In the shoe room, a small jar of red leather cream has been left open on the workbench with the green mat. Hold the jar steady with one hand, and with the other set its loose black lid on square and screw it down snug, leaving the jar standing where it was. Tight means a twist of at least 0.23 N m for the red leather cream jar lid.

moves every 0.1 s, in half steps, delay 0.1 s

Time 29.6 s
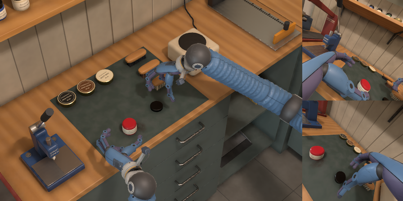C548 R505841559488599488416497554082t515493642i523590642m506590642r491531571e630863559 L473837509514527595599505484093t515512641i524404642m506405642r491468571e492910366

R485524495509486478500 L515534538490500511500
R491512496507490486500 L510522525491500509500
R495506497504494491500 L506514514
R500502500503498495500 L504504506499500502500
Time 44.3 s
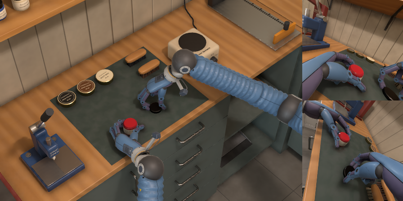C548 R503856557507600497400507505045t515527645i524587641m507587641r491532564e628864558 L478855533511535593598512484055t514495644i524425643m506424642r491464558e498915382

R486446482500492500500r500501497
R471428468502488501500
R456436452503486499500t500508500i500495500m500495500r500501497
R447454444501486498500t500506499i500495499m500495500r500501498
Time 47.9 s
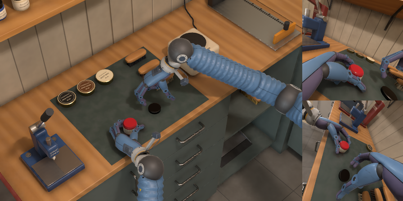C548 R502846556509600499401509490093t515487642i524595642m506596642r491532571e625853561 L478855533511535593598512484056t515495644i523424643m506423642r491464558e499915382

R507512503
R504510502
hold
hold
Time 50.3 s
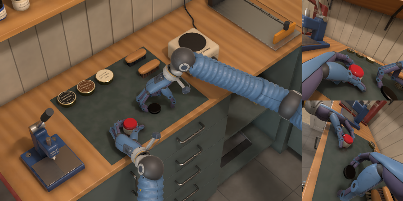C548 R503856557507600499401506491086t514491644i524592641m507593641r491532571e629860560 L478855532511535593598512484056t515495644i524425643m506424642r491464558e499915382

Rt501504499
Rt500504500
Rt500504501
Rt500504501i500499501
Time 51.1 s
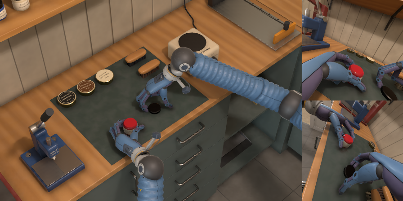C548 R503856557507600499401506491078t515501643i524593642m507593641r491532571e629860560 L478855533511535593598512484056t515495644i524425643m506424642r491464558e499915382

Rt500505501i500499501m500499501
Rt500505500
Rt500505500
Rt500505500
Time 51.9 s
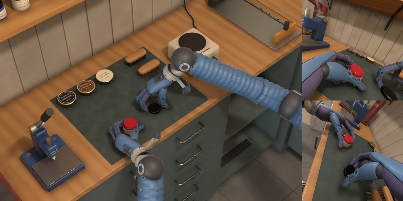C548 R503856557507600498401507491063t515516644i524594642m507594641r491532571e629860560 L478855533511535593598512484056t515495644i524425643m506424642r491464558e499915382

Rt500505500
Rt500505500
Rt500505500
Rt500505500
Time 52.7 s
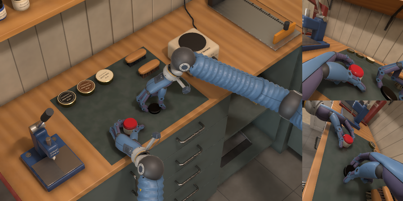C548 R503856557507600498401507491050t515528644i524594642m507594641r491532571e629860560 L478855533511535593598512484056t515495644i524425643m506424642r491464558e499915382

Rt500504499
Rt500505499
Rt500502500i500497501m500498501
Rt500506500i500495501m500496501r500500497
Rt500509500i500493501m500494501r500500496
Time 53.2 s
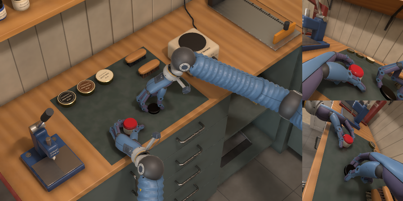C548 R503856557507600498401507491046t515533644i524594642m507594641r491532571e629860560 L478855533511535593598512484056t515495644i524425643m506424642r491464558e499915382

Rt500510500
Rt500510499m500493500r500501496
Ri500493501r500501496
hold
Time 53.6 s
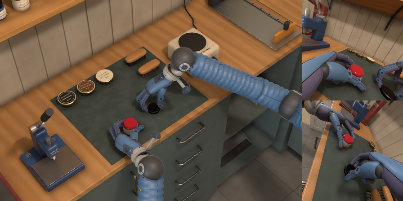C548 R503856557507600498401507491044t515535644i524594642m507594641r491533565e629860560 L478855533511535593598512484056t515495644i524425643m506424642r491464558e499915382

Rt501509499r500501497
hold
Rr500501497
hold
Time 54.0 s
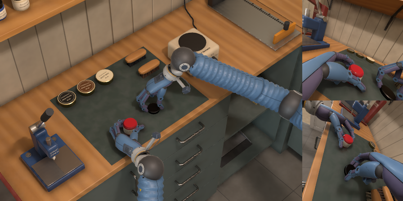C548 R503856557507600498401507491044t515535644i524593642m507594641r491534562e629860560 L478855533511535593598512484056t515495644i524425643m506424642r491464558e499915382

Rr500501497
hold
hold
Rr500501499
hold
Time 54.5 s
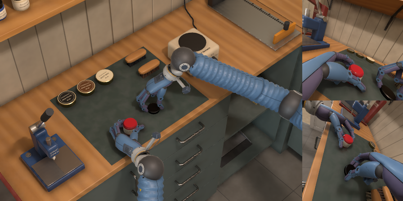C548 R503856557507600498401507491044t515535644i524593642m507594641r491535558e629860560 L478855533511535593598512484056t515495644i524425643m506424642r491464558e499915382

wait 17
R504512500503500495500
R504506500504500497500 L502498501
R504502500503500499500
R503498499503500499500
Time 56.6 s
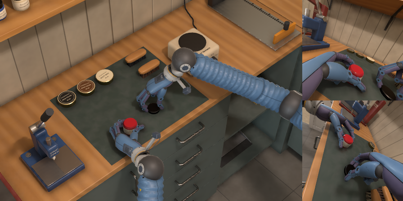C548 R503856557505600499400505492044t515534644i524593642m507593641r491536558e630861560 L478855533511535593598512484056t515495644i524425643m506424642r491464558e499915382

R503494499503500499500
R503490499
R503482499
R503476499
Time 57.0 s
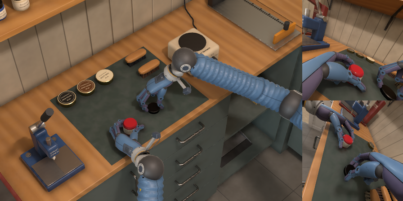C548 R503855557505600501400505492043t515534644i524592642m507593641r491536558e630860560 L478855533511535593598512484056t515495644i524425643m506424642r491464558e499915382

R500470496500498500500
R494464490500496500500
R479454474500494500500
R465450458500494500500
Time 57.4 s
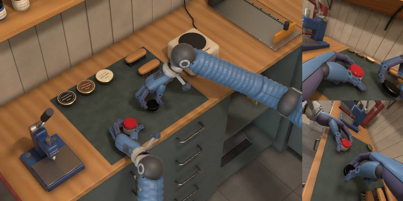C548 R502849556505600501401505490043t515534644i524592642m507593641r491536558e628857560 L478855533511535593598512484056t515495644i524425643m506424642r491464558e499915382

R456458448500494500500
R452468443500494500500 L501498498
R450478443499494502500e447480477
R452484443499494502500
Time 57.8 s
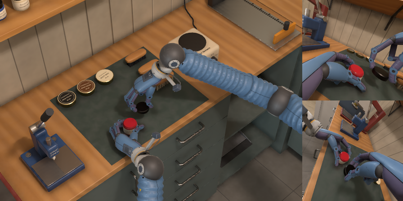C548 R491841544506600501401506485043t515534644i524592642m507593641r491536558e616851557 L478855533511535593598512484056t515495644i524425643m506424642r491464558e499915382

R458492449500494500500 L504498502
R465498457502494501500
R478504472501494503500
R490508484499496502500
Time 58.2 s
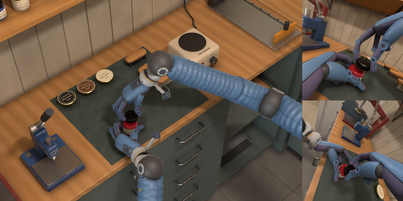C548 R482840534505600502402506481043t515534644i524592642m507593641r491536558e607847552 L478855533511535593598512484056t515495644i524425643m506424642r491464558e499915382

R498506495
Lt502487501m499507499
R503496499 L503498499
hold
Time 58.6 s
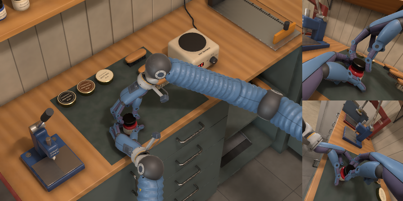C548 R481842533505600501402505480043t515534644i524592642m507593641r491536558e606848551 L478855533511535593598512484056t515495644i524425643m506423643r491464558e499915383

R503496499500498500500
R503502499496498498500
R504506500495500497500
R504508500495500497500
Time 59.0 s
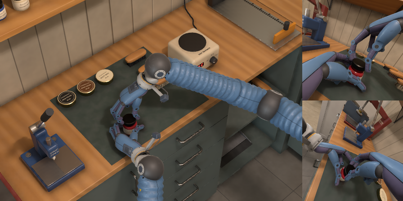C548 R481842533506600500402506479043t515534644i524592642m507593641r491536558e606849550 L478855533511535593598512484056t516495644i524424643m506423643r491464558e499915382

R504506500
R503506499
R503504499 Lt500487502m500507498
hold
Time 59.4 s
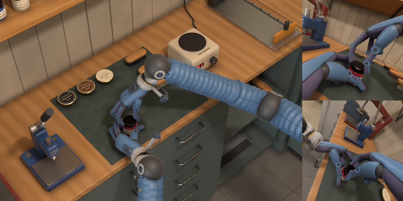C548 R481844533507600498403506479043t515534644i524592643m506593641r491536558e606850550 L478855533511535593598512484056t515495644i524424643m506423643r491464558e499915382

R503500499
hold
hold
R503500495500526500500t502516498i499492499m500491499 Lt501485502i499513497m500509498
R503500490500556500500t503521497i498489499m500489499
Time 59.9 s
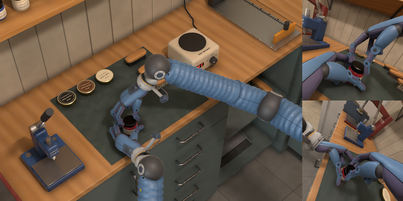C548 R481844533507600498402506481043t515534644i524592642m506593641r491536558e606850550 L478855533511535593598512484055t515494644i524425643m506423643r491464558e499915382

R502500486500580500500t503522497m500489499 Lt501485502i498513497
R501500485500596500500t503523497i498489499m500488499 L502496501500498500500
R496500485500604500500
R492500485500606500500t503522497e460478476
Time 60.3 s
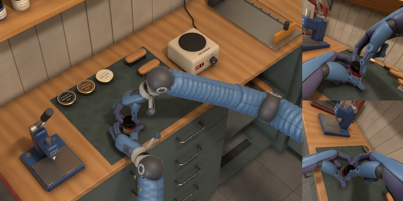C548 R481844529504600494409506540042t515535644i524591642m507593641r491536558e605851550 L478855533511535593598512484054t514493645i524425643m506423643r491464558e499916382

R489500486503606499500e461434488
R488500488503606499500e464390496
R488502492501606498500e460370490 L503498499500498500500
R487500498500604500500e452372475
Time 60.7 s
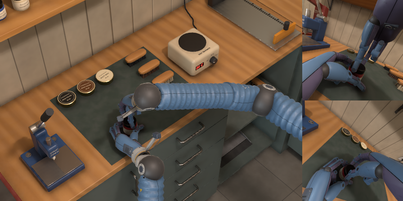C548 R478845527499600493463506593042t515535644i524592642m507593641r491536558e598838547 L478855533510535593598513484054t514494645i524425643m506424643r491464558e499916383

R487500500500598500500e451372463
R488502503500592500500e452364452
R490502506498592499500e451358436
R491502509498598499500e444374418 L502498501498498499500
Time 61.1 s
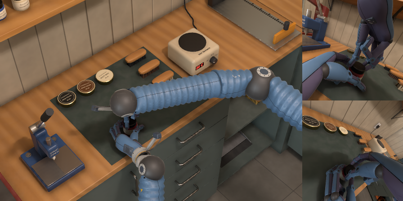C548 R474845527494600496532506595042t516535644i524591642m507592641r491536558e589809541 L478855532510535593598513485054t515494645i524425643m506424643r491464558e499916383

R493500510498594499500e443406410 Le500504504
R495500511500582500500e449444418 L502498501t503484501
R498498508500554500500e466470441
R503498504500524500500e482492469
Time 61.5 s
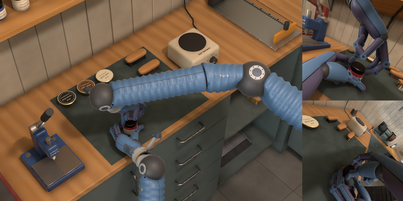C548 R471845529493600500581506558042t516534644i524591642m507592641r491536558e579786525 L478855533509535593598513486055t515495644i524426643m507424643r491464558e499916384

hold
hold
Rt501522497i499491500m500490499
R505492498t500510499i499496500m500495500
R509486500498498499500t501500500i499500500m500499500
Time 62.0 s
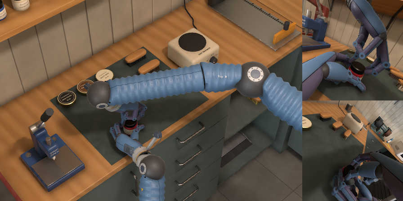C548 R472845530493600500585506553042t516534644i524590642m507591641r491536558e578784522 L478855533509535593598513486056t515495644i524425643m507424643r491464558e500916384

R513476502498488499500t500499500i500501500m500501500
R517466502499474497500
R519468502499448497500t499500500i501502500m500502500e525492530
R515476501499424497500t500493501i500504500m500504500r500498505e538506550
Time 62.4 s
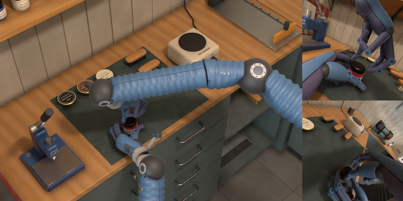C548 R473841530494600499579505561044t516532644i524591642m507592642r491536558e581781524 L478855533509535593598513486055t516495644i524425643m506424643r491464558e500916384

R513482502501406498500t499485500i500507500m500508500r500496508e548490552
R511486501504394497500t499480500i500509500m500510500r500496508e561470549
R512492497504388497500t500478498i500510500m500511500r500499507 Lt500484502
R512498497501388498500t500477497i500510500m500510500r500500505
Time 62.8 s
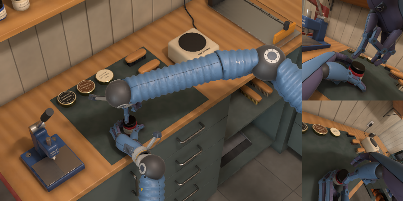C548 R476837530498600497525503597065t515519644i524598642m507600642r491532565e593776535 L478855533509536593598512486055t516495644i524425643m506424643r491464558e499916384

R512500497500390500500t500478497i500509500m500508500
R514504498499392502500t500482500i500506500
R515512496498402504500t500489499e565544563
R516520499498418504500e553544550
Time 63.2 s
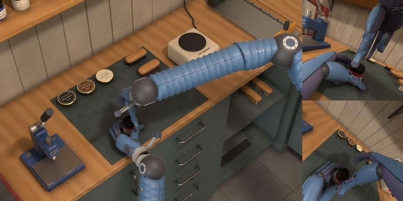C548 R478838530502600499447502585103t515493643i524610642m507610642r491532570e609779549 L478855533509536593598512486055t516494644i524425643m506424643r491464558e499916384

R514524498497442501500
R512528499497464501500
R505522498497482501500i500499500
R504514497i500498500
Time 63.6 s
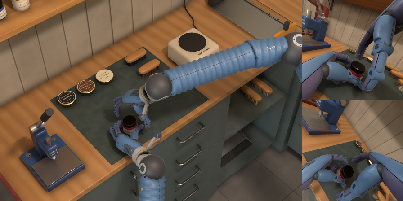C548 R481843530502600499415502552108t515488642i524611642m507611642r491532570e618786558 L478855533509536593598512486055t516494644i524425643m506424643r491464558e499916383

R503504499i500497500m500499500 Lt499485501
Rm500498500 L503498499
Ri500498500m500497500
Ri500498500m500497500
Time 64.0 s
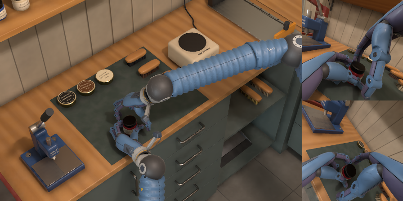C548 R481846529502600499413502550107t515487641i524608642m507610642r491532570e619788558 L478855533509536593598512486055t515495644i524425643m506424643r491464558e500916383

Ri500497500m500497500
Ri500497500
Ri500497500m500497500
hold
Rm500497500
Rm500497500
hold
Rm500497501
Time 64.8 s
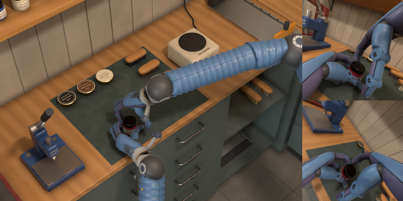C548 R481846529502600499413502550101t515487641i524604642m507602642r491532570e619788558 L478855533509536593598513486056t514495644i524425643m506424643r491464558e500916383

hold
Rm500497500 Lt502484502i499512497
Rm500497500
Rm500497500
Ri500498501m500497500
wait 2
Ri500499500m500499500 Lt501482502i498513497m499510497
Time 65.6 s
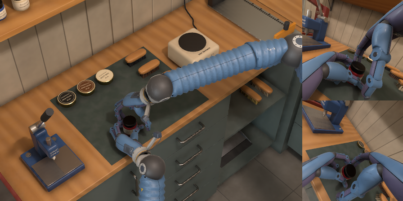C548 R481846529501600499413502550097t515487641i524603643m506596642r491532570e619788558 L478855533509536593598512486055t515495644i524425643m507424643r491464558e500916383

Rt500501503i500496500m500496500 Lt501473502i498517496m499513496
Rt500504500m500495500 Li498518495m499514495
Rt500502501i500496500m500495500 Lt501473501
Rt500498500i500495500m500501500 Lm500515495
Rt500498501m500501500
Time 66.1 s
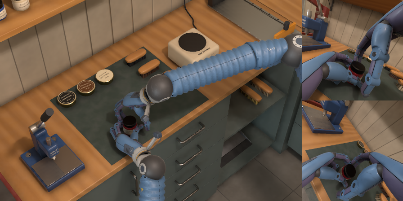C548 R481846529501600499413502550092t515490643i523601642m506592642r491532570e619788558 L478855533509535593598513486053t515492645i524425643m506424643r491464558e500916383

Rt500503499i500495500
Rt500506498i500495500
Ri501494500
hold
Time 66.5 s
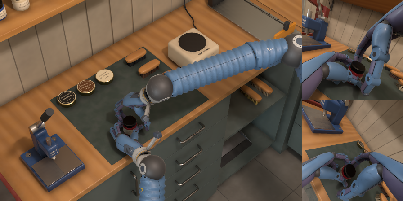C548 R481846529501600499413502550089t515493642i523599642m506593642r491532570e619788558 L478855532509535593598512486053t515492645i524425643m507424643r491464558e500916383

Ri501494501
Ri501494501
Rt500498502
Rt500497500
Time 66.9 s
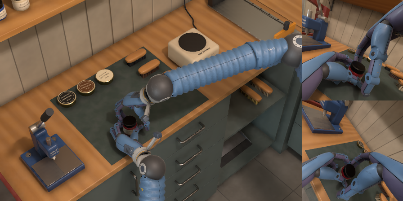C548 R481846530501600499414502550091t514490644i523598642m506593642r491532570e619788558 L478855532509535593598512486053t515492645i524425643m507424643r491464558e500916383

Rt500498499i500495500
L502496501500500500500
hold
Ri501495500
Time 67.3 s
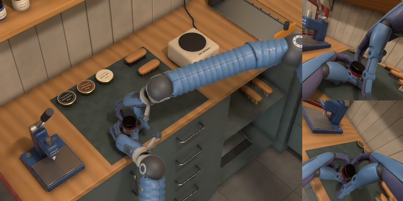C548 R481846529501600499413502550091t514488642i523594642m506594642r491532570e619788558 L478855532509535593598512486053t515492645i524425643m507424643r491464558e500916383

Ri501495500
Rt500502502i500499501m500499500
Rt501512503i500495500m500494499r500500499
Rt501524505i499489500m500489499r500500496 Lt503474501
Rt501534504i499483499m500484498
Rt500527502m500485498r500500496
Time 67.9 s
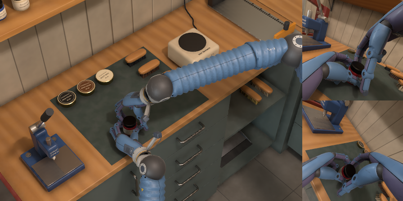C548 R481846529501600499413502550077t515500646i523591642m506591642r491532569e619788558 L478855532509535593598512486053t514493645i524425643m507424643r491464558e500916383

Rt500518499i499485499m500486497r500501496
Rt500509498i499486498m500487497
Rr500501497
Rt501514499i499477497m500479497r500501497
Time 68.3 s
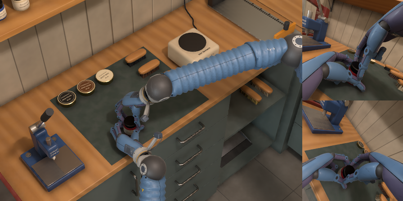C548 R480846530501600499413502550044t515526647i523585642m506585641r491533563e619788558 L478855532509535593598513486054t514494645i525426643m507424643r491464558e500916383

Rt501520498i499475496m500476495r500501497
Rr500501497 Lt505473502i497516496m499514496
Ri498477496m499478495r500501498
Rt502522498r500502498
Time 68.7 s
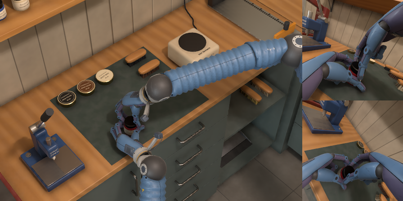C548 R480845530501600499413502550043t515524646i525582642m507582642r491534560e619788558 L478855532508535593598513486054t514495645i524427643m507425642r491464558e500916383

Ri497479496 Lt506472501m499512496
Rm500479495
hold
hold
R502498496500522500500
